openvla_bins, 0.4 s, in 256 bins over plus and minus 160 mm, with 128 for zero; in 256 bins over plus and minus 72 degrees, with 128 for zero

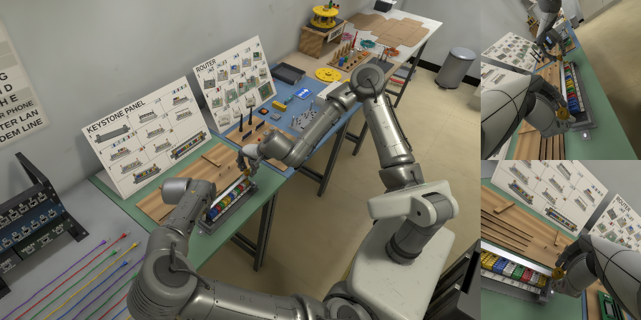R 27 41 1237, -3 70 71, -65 -56 52, 27, tips 15 29 134, 25 72 135, 7 72 135, -11 44 67. L -126 168 1102, -5 72 70, -38 63 -68, 28, tips 15 -28 134, 26 -73 135, 6 -73 135, -11 -43 70. Base. Camera 995, 5 -71 -71

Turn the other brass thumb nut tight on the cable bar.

129 127 129 130 102 103 71 128 128 128 128 129 129 128 129 129 128 127 130 128 128 127 130 101 102 69 128 128 128 128 127 128 128 128 128 128 128 128 128 128 128
